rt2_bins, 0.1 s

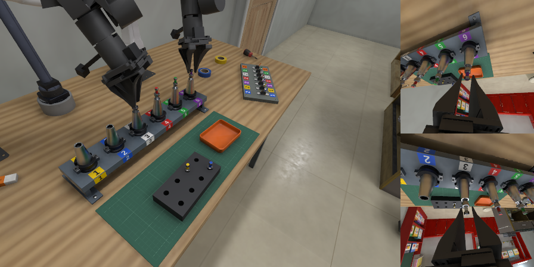R 336 34 153, 51 19 -84, -35 94 0, 20. L 357 274 155, 34 -25 -91, 60 80 1, 20. Camera 686 -269 472, -32 65 -69, 85 52 9

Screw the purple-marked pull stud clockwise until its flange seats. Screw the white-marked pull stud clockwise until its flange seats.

0 128 128 128 128 128 170 185 128 127 128 128 128 173 186
